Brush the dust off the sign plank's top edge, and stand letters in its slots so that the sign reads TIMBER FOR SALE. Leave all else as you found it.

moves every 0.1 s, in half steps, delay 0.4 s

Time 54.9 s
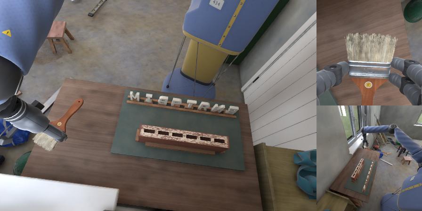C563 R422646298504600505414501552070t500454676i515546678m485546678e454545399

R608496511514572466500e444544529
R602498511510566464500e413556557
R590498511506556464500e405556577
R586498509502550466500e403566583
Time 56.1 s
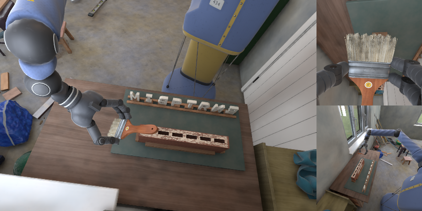C563 R481639301563575482527500596070t500454676i515546678m485546678e427566426

R518500502494508490500
hold
R502498500
hold
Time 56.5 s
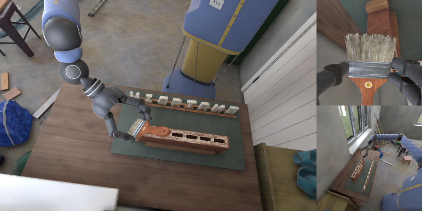C563 R496639302569560460549500587070t500454676i515546678m485546678e416584445

hold
R502496502
R504494502
R506494502
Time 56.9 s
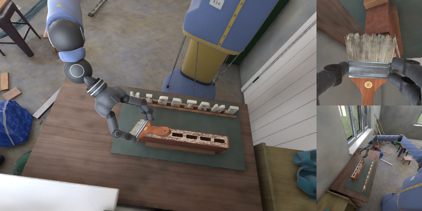C563 R497639302570558458551500586070t500454676i515546678m485546678e414588448

R506496500
hold
hold
R510514500
R522530498
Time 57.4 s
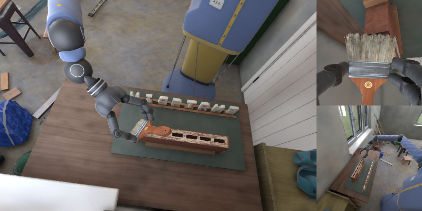C563 R497639302570557458551500586070t500454676i515546678m485546678e414589448

R544532495
R562520493
R580510493
R590504493e510512464
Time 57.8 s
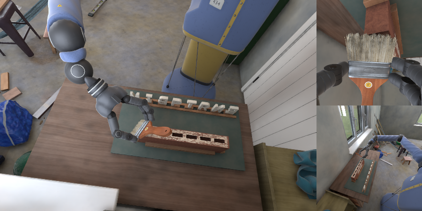C563 R498640302570557458551500586070t500454676i515546678m485546678e415589447

R594498491e515506460
R592496491e515508458
R592498493e517510458
R592498491
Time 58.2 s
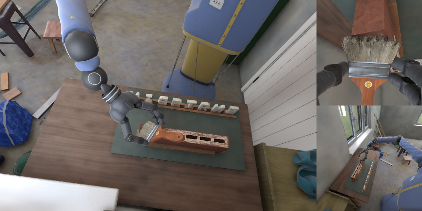C563 R507645301570558458551500586070t500453676i515546678m485546678e416593442

R592500491
R592494491
R594496493e525510450
R594498491e529508448
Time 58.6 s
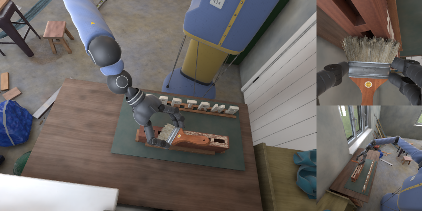C563 R526645299570558458551500586070t500453676i515546678m485546678e420593433

R592498491e529508446
R592498491e533512446
R592498493
R592498493e537508447
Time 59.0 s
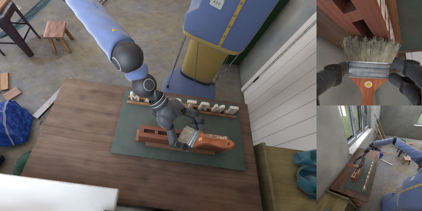C563 R548645297570558458551500586070t500453676i515546678m485546678e425595422

R592498491e539506445
R594496491e543504443
R592498491e545506445
R590496493e545506447
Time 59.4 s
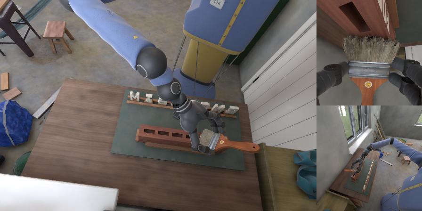C563 R567645295570558458551500586070t500453676i515546678m485546678e433595410

R574500495e539510457
R556496497e528508468
R530498498
hold
